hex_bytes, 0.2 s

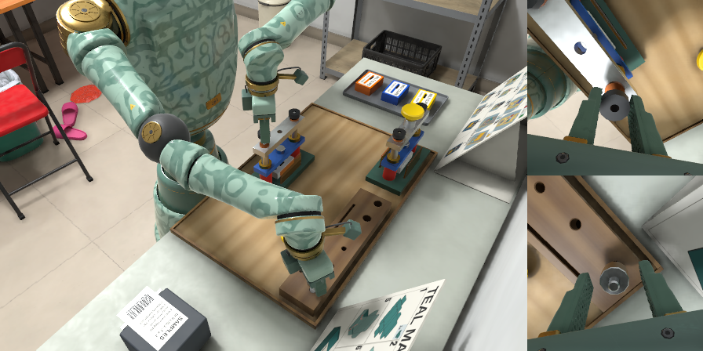R 71 738 449, 16 98 6, 38 0 -92, 50. L -20 634 768, 0 100 1, 5 1 -100, 28. Base. Camera 822, -3 71 70, 100 4 0

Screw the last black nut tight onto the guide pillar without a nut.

8008008008008008008C7805805832800800800D51800800800
